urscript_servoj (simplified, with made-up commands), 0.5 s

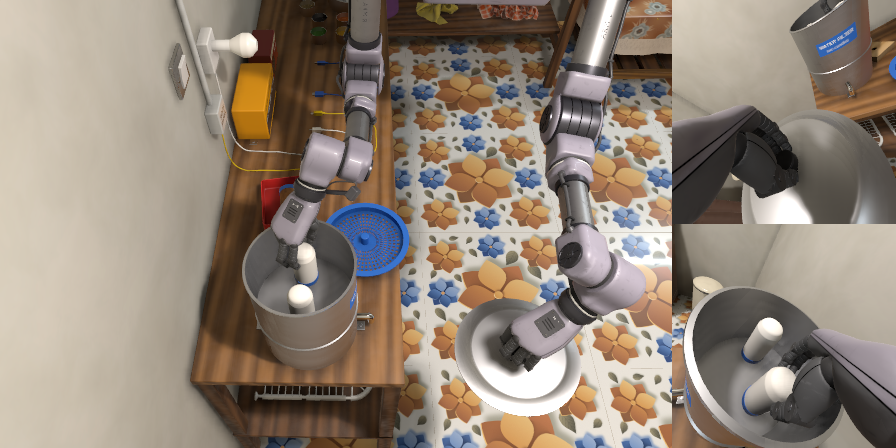R joints -6 2 108 -18 -71 33, 438 -330 988, 0 1 -100, 85 -52 0, 43, tips 10 18 124, 23 77 125, 5 76 125, -11 40 61, -27 38 56. L joints 33 -9 63 24 -77 -61, 600 99 976, 0 0 -100, -46 89 0, 25, tips 15 -27 124, 22 -66 126, 5 -67 125, -12 -59 122, -31 -60 109. Torso joints 649. Base. Camera 1018 -168 1923, -57 -9 -81, -10 99 -4
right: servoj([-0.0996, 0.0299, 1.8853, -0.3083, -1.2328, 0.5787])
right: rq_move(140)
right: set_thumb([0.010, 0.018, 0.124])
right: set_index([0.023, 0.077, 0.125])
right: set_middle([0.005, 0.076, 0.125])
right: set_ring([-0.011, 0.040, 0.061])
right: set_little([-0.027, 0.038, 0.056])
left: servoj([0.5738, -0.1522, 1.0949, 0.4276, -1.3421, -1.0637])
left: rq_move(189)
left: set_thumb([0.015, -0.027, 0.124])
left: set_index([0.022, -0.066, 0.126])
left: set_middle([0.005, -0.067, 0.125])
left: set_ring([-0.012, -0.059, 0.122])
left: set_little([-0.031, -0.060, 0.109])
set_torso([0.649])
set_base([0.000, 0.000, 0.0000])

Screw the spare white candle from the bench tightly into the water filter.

right: servoj([-0.0701, -0.0119, 1.8461, -0.4120, -1.2721, 0.7067])
right: rq_move(182)
right: set_thumb([0.023, 0.058, 0.110])
right: set_index([0.021, 0.056, 0.120])
right: set_middle([0.005, 0.055, 0.118])
right: set_ring([-0.011, 0.041, 0.057])
right: set_little([-0.027, 0.039, 0.053])
left: servoj([0.5756, -0.1518, 1.0944, 0.4282, -1.3429, -1.0634])
left: rq_move(229)
left: set_thumb([0.018, -0.053, 0.115])
left: set_index([0.022, -0.052, 0.122])
left: set_middle([0.004, -0.053, 0.119])
set_base([0.000, 0.000, -0.0003])
